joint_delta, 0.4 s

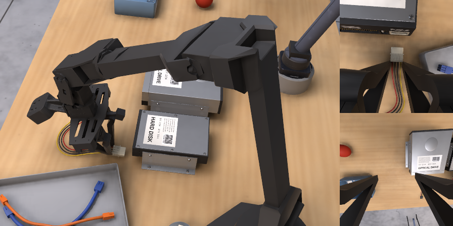R joints 62 24 58 1 95 59, 281 -41 210, 0 3 -100, -6 100 3, 66. L joints 25 21 105 8 69 24, 373 298 18, -27 -1 -96, -5 100 1, 20. Camera 220 817 719, 5 -67 -74, -99 -15 7

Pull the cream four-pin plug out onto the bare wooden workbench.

L501508499501495497490
